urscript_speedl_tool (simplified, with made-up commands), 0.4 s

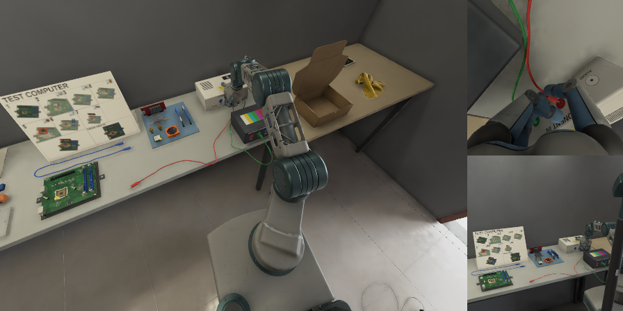R -10 680 810, -14 95 29, -42 -33 85, 80, tips 0 28 121, 10 0 154, 0 127 135, -10 0 155. Base. Camera 730, 0 82 57, 100 0 0

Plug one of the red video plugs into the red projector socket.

speedl(in_tool([-0.005, 0.015, 0.014, 0.00, 0.00, 0.00]), a=5)
rq_move(127)
set_thumb([0.000, 0.000, 0.000])
set_index([0.000, 0.000, 0.000])
set_middle([0.000, 0.000, 0.000])
set_ring([0.000, 0.000, 0.000])
set_base([0.000, 0.000, 0.000])
